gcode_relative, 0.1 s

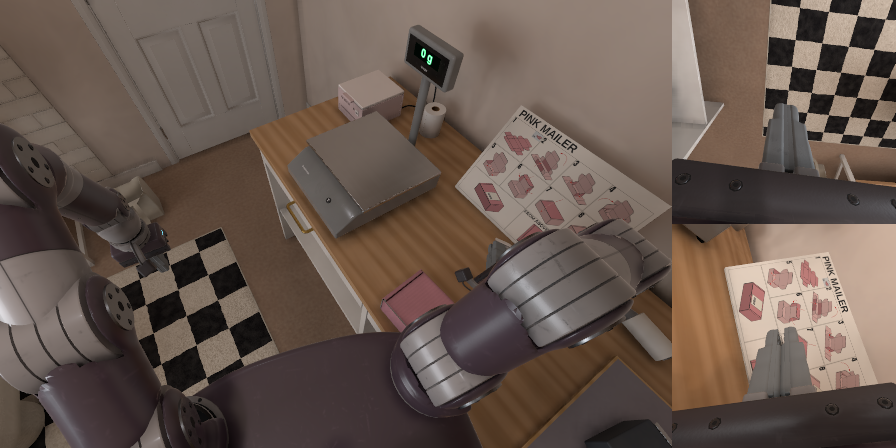R 272 -503 999, 81 -57 -14, -4 -29 95, 4. L 448 258 1000, 2 0 -100, -18 98 0, 0. Base. Camera 10 -50 1673, 54 -14 -83, -27 -96 -2

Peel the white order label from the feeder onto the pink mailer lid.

T1 G91 G1 X10.3 Y15.3 Z0.8 A0.6 B-0.6 C4.1 S0.0
